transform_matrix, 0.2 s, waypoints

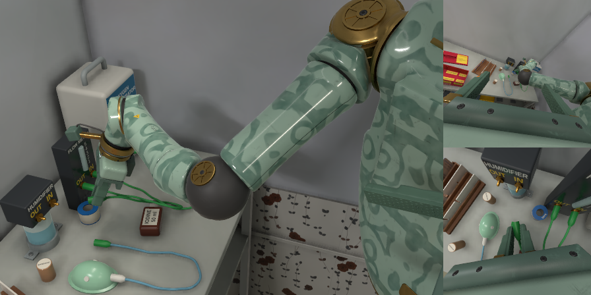R 399 -574 927, 39 -16 -91, -36 -93 1, 14. L 339 4 1274, 28 -92 -27, -87 -36 35, 110. Base. Camera 578 151 1580, -45 -66 -60, -82 57 -1
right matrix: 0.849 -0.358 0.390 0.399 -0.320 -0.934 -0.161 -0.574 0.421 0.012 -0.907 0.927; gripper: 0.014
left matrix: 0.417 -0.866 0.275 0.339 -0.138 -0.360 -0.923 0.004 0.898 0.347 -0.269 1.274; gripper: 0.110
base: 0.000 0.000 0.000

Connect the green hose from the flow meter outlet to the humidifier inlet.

right matrix: 0.730 -0.595 0.337 0.418 -0.533 -0.803 -0.265 -0.573 0.428 0.014 -0.904 0.925; gripper: 0.000
left matrix: 0.417 -0.866 0.275 0.339 -0.137 -0.359 -0.923 0.004 0.899 0.347 -0.269 1.274
